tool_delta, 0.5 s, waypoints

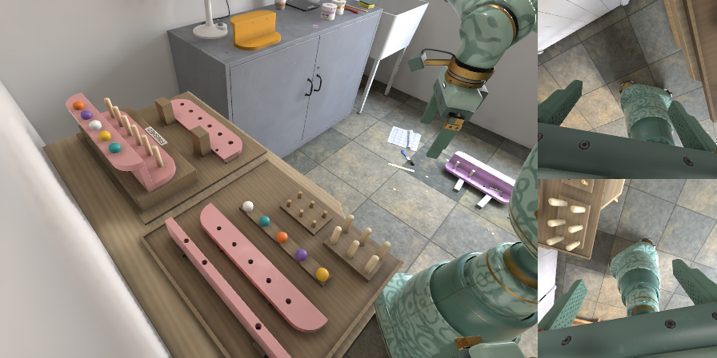R 355 350 465, -1 100 0, 26 0 96, 110. L 282 466 23, 0 100 0, -9 0 100, 110. Base. Camera 638, 3 74 68, 100 -5 0

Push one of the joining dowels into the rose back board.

R501500500 L501500500500500500500 B550354683
